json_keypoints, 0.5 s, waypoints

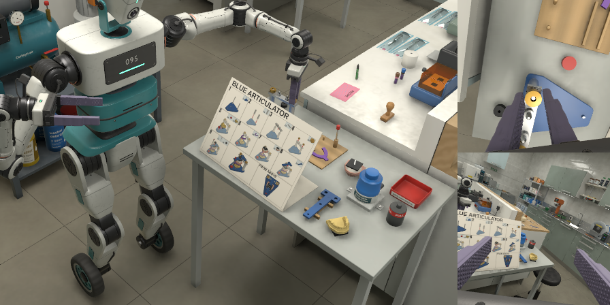R 341 -254 1247, 59 80 -7, 79 -57 23, 128. L 384 581 953, 0 1 -100, 43 -91 0, 29. Base. Camera 1530 -913 2218, -54 54 -64, 68 73 5
{"right": {"points": [269.5, -350.3, 1255.9, 281.9, -212.2, 1230.6, 399.2, -295.8, 1264.4]}, "left": {"points": [383.6, 580.0, 1073.3, 394.6, 558.5, 953.3, 373.7, 602.8, 953.4]}, "base": [0.0, 0.0, 0.000]}

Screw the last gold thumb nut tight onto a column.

{"right": {"points": [269.5, -350.4, 1255.9, 281.9, -212.2, 1230.6, 399.3, -295.9, 1264.4]}, "left": {"points": [383.7, 579.6, 1085.9, 404.6, 567.3, 965.8, 363.1, 593.5, 966.0]}}
